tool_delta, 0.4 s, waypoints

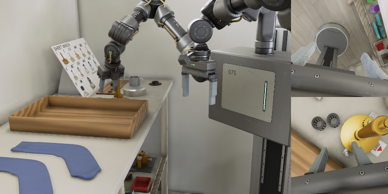R -179 381 1486, -23 92 32, 81 0 58, 57. L 163 299 1045, 0 100 0, -57 0 82, 110. Base. Camera 468, -1 27 96, 100 2 0

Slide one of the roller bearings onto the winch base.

R520463487522506453500 L500500500 B500500500
